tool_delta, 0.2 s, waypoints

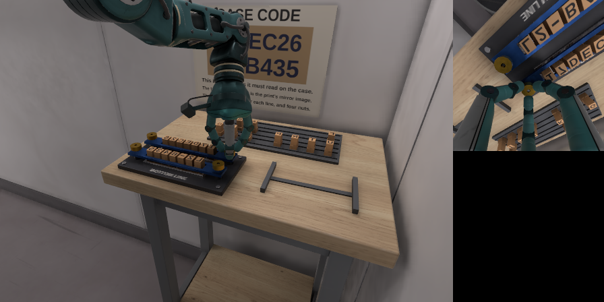R 3 302 538, 0 100 9, 0 -9 100, 20, tips 0 -18 153, 15 9 152, -16 9 152. Base. Camera 354, -1 50 87, 100 1 0

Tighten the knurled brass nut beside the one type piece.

R500501500500490609486t500509496i490494495m510494495 B500500500
